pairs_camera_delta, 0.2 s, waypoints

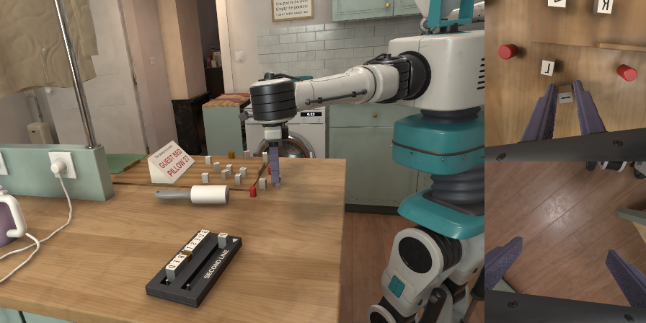R 718 -273 1352, 8 94 34, -89 22 -41, 128. L 102 48 1043, 8 94 33, 7 -34 94, 26. Base. Camera 433, -8 -94 -34

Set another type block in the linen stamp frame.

L: position x=+0 y=+0 z=+0 rotation rx=+0.1 ry=+0.0 rz=+0.0 grip=-26 | base forward=+0 left=+0 turn_left=+0.0
